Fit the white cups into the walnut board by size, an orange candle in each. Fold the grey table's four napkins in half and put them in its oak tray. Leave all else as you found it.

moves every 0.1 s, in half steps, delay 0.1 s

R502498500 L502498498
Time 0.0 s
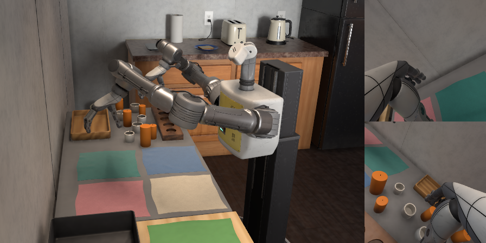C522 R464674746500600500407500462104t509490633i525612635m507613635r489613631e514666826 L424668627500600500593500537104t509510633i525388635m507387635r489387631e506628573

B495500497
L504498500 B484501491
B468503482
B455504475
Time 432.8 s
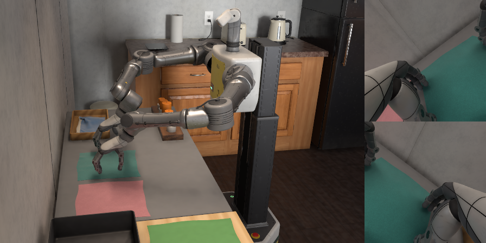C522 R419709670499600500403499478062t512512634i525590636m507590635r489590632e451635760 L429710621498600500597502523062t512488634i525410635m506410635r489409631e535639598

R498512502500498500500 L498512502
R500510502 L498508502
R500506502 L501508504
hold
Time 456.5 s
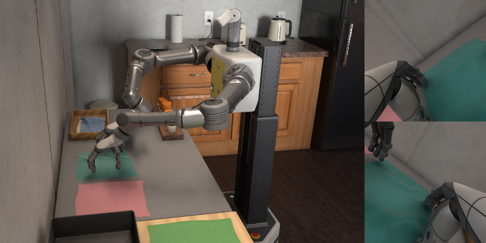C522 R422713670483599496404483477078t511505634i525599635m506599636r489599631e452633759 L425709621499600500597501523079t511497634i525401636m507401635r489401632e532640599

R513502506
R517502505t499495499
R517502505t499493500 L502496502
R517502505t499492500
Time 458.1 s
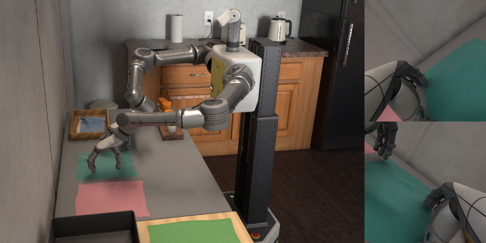C522 R427712671487599498403487478087t510496633i525599635m506599636r489599631e451632759 L425709621499600500597501523079t511497634i525401636m507401635r489401632e532640599

R481484497502500487500
R481484497502500489500
R485488499500500492500
R492490500501500494500
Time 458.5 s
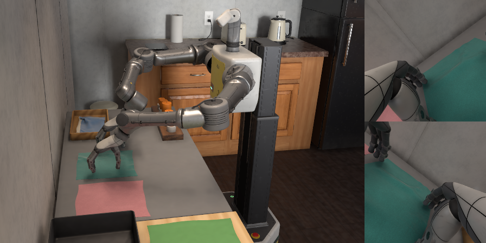C522 R423709670496600500403496477080t511503634i525599635m506599636r489599631e451632760 L425709621499600500597501523079t511497634i525401636m507401635r489401632e532640599

hold
hold
hold
R498500502t500503500i500497500m500497500r500498500 L502500502t500498500i500501499m500503500r500502500
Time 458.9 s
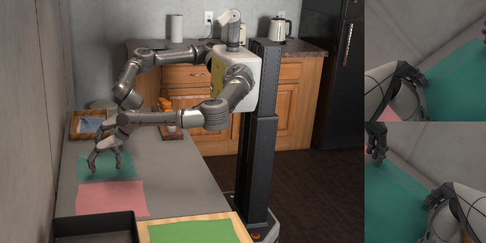C522 R422708670499600500403499477080t511503634i525599635m506599636r489599631e451632760 L425709621499600500597501523079t511497634i525401636m507401635r489401632e532640599

R496504503m500499499 L502502502t500497500i500499500m500501500
R494508501t500512500i500492500m500497499r500498500 L503506504t501488500i500504500m500503500
R490510500t500501500i500499500m500499500 L505508503t500499500i500502500m500501500
R488510500 L505510503t500494500i500505500m500503500
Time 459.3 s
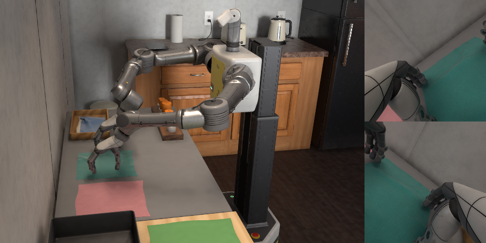C522 R420710670499600500403499477069t512510634i525593635m506596635r489597631e451633760 L425710621499600500597501523070t512490634i525403636m506403635r489403632e532640599

R490510500i500503500 L504510501t499505500i500500499m500501500
R490510502 L505510503498502498500i500499500m500499500
R490510502i500501500 L505510503m500499500
R492508501 L503506504
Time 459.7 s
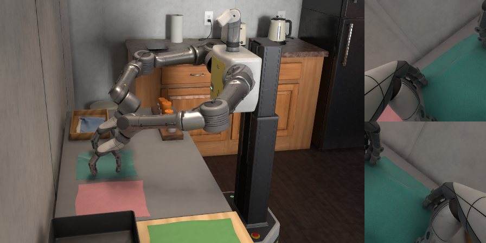C522 R418713669499600500403499477074t511506634i525595635m506596635r489597631e452635759 L426713621499600499597501522073t511493634i525404635m506404635r489403632e532641599

R494504501 L502504502
hold
hold
R502498502498500500500
hold
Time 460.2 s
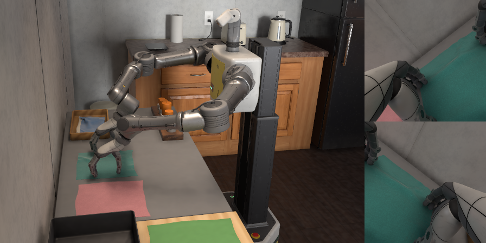C522 R416714669499600500403499477074t511506634i525596635m506596635r489597631e452636758 L426714621499600499597501522074t511494634i525403635m506404635r489403632e532642599

hold
R503500504 L503500504
R503504504 L503504504
R502508502 L503506504
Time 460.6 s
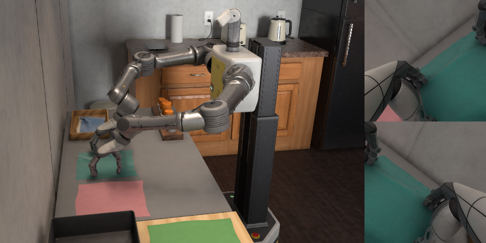C522 R416714669499600499403499477074t511506634i525596635m506596635r489597631e452636759 L427714621499600499597501522074t511494634i525403635m506404635r489403632e532642599

R502508502 L500508502
R500506502 L500508502
R501506504 L502506502
hold
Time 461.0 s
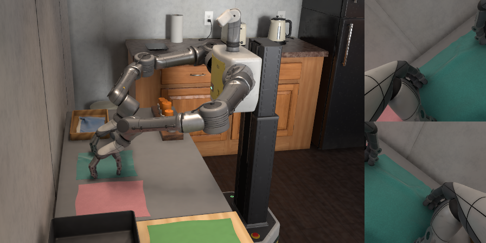C522 R416715669499600499403499477074t511506634i525596635m506596635r489597631e452637758 L426716621499600499597501522074t511494634i525404635m506404635r489403632e531643600

hold
hold
Rt502514500i500486500m500487500r500485500
Lm500500501
hold
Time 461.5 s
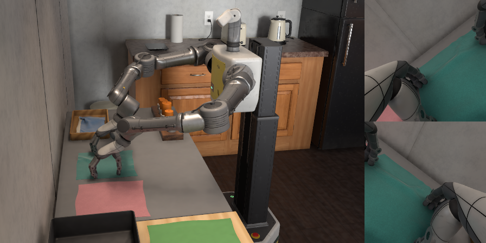C522 R416716669499600499403499477072t511506634i525593635m507596635r489594632e452638758 L426716621499600499597501522074t511494634i525403635m506404635r489403632e531643600

Rm500491500
hold
Lt500501500
hold
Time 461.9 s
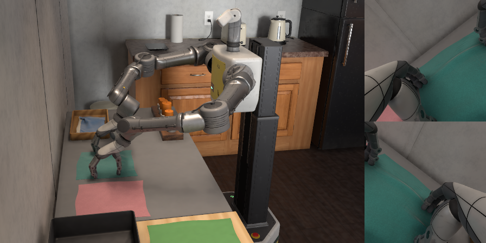C522 R417715669499600500403499477056t512512634i525582635m507586635r489582631e452638758 L426715621499600499597501522074t511494634i525403635m506404635r489403632e531643600

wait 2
Li500515500m500513500r500515500
Lt502485500
Lt503483500m500513500
Lm500510500
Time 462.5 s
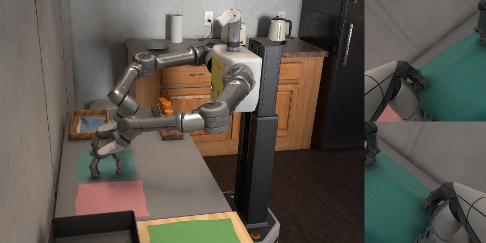C522 R417715669499600500403499477055t512513634i525582635m507585635r489582631e452638758 L426715621499600499597502522061t512490634i525417636m506410636r489416632e531643600

hold
hold
hold
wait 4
Rt503516500i500490500m500489500r500495500
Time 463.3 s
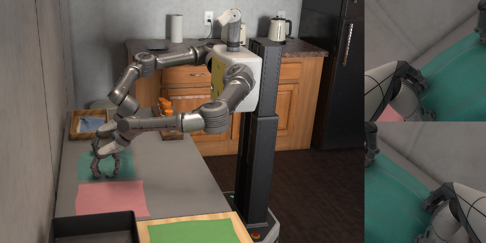C522 R417715669499600500403499477055t512513634i525582635m507585636r489582631e452638758 L426715621499600499597501522048t513481634i525418636m506414636r489418632e531643600

Rt503518500
Rm500489500
Rt503519498m500492499
Rt505528495
